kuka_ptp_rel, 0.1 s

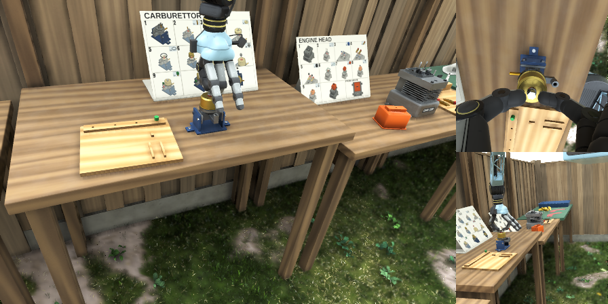R joints 17 79 -24 66 36 42 121, 767 -397 122, 0 0 -100, -99 -16 0, 18, tips 0 -21 158, 30 124 158, 0 19 160, -30 125 157. Torso joints 903. Camera -36 -156 503, 76 -30 -58, -31 -95 9

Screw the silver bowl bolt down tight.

PTP_REL {A1 0.87, A2 -0.43, A3 1.83, A4 0.20, A5 -2.78, A6 -0.70, A7 -8.62}
GRIP(17.9)
